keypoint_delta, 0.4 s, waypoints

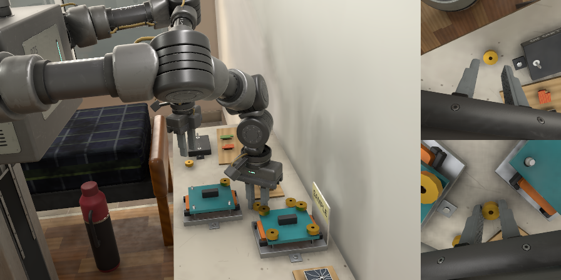R 69 578 799, 0 100 0, -86 0 52, 23. L -108 534 1037, 0 100 0, 52 0 86, 34. Camera 592, -4 44 90, 100 8 0

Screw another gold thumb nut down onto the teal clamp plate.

R500472500483500518517500482 L500500499501500501500500501
